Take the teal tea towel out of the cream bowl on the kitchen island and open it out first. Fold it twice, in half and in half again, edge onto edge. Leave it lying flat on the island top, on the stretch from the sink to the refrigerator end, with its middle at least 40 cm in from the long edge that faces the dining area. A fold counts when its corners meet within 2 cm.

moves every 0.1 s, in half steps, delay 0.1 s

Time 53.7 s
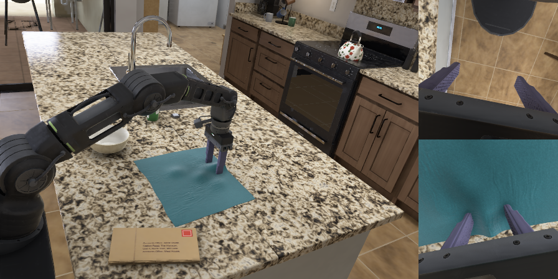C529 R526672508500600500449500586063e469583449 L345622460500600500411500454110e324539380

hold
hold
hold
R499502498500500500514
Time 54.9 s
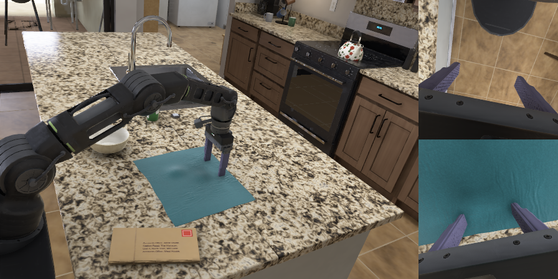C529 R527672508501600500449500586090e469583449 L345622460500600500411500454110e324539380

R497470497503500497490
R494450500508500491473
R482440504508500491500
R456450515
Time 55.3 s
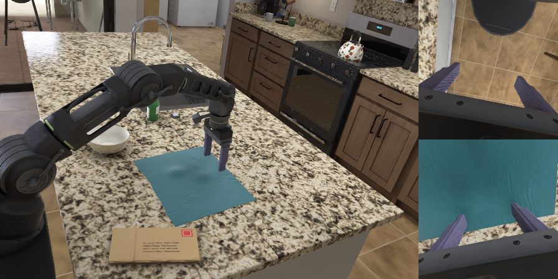C529 R525665509505600504449499586085e467577447 L345622461500600500411500454110e324539380

R431472527499500503500
R416486534496500506500
R415490535496500506500
R416492534496500506500
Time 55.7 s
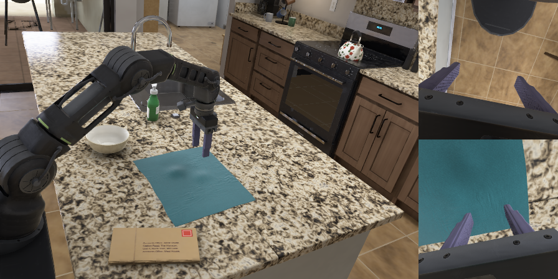C529 R510660515503600503449499586063e461569447 L345622461500600500411500454110e324539380

R418492532496500506500
R430494525
R451494516499500503500
R475496506
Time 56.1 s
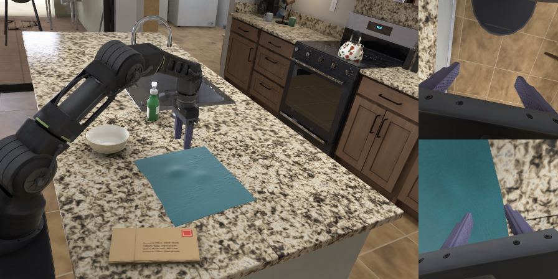C529 R495658522501600500449500586063e456567450 L345622461500600500411500454110e324539380

hold
hold
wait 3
R501496497
hold
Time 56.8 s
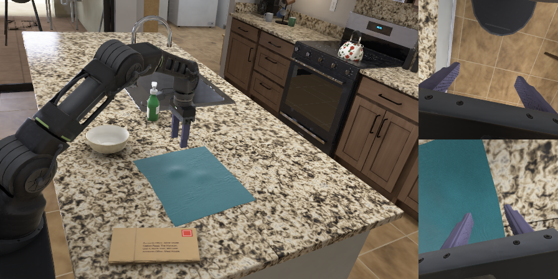C529 R493658523500600500449500586063e455567450 L345622461500600500411500454110e324539380

hold
R499498496
hold
R497506499
R498520501497498499500
R497530503
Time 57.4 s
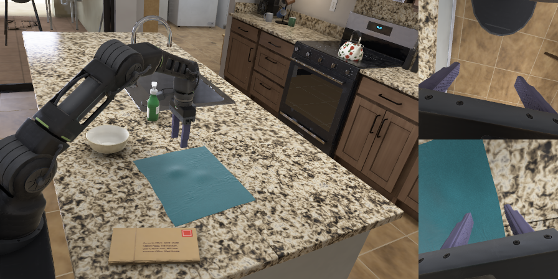C529 R493659523500600500449500586063e455567451 L345622460500600500411500454110e324539380

R497534503
R497534503499500498500
R497532503
R496530501499500498500
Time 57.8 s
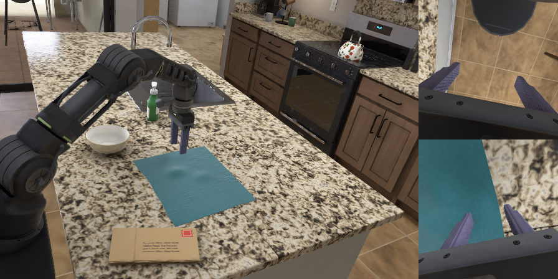C529 R492666524501600498449502586063e455571453 L345622461500600500411500454110e324539380

R498524501
R499516498
R499508496
R499502496
